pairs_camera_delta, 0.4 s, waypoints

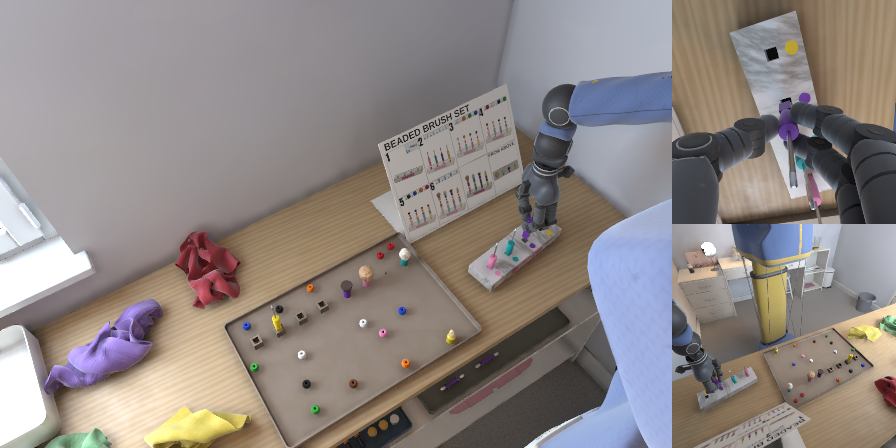R 495 -11 1421, 7 64 77, 31 72 -62, 5, tips 0 -15 177, 15 15 178, -15 11 178. Base. Camera 1258, -6 -61 -79

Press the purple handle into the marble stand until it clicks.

position x=+1 y=+6 z=+4 rotation rx=+0.4 ry=+0.5 rz=+1.0 grip=-5 thumb thumb_x=+0 thumb_y=+4 thumb_z=-2 index index_x=+0 index_y=-4 index_z=-1 middle middle_x=+0 middle_y=-3 middle_z=-1
